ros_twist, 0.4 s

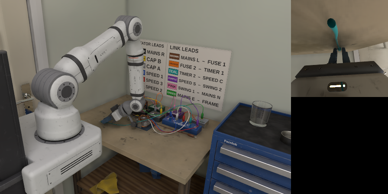R 447 160 17, -24 78 -58, -96 -28 1, 15. Base. Camera -376 -642 602, 78 52 -36, 56 -82 3

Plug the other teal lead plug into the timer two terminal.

twist: {linear: {x: 0.001, y: -0.001, z: 0.009}, angular: {x: 0.00, y: 0.00, z: 0.00}}
gripper: {position: 0.000}
cmd_vel: {linear: {x: 0.000, y: 0.000}, angular: {z: 0.000}}
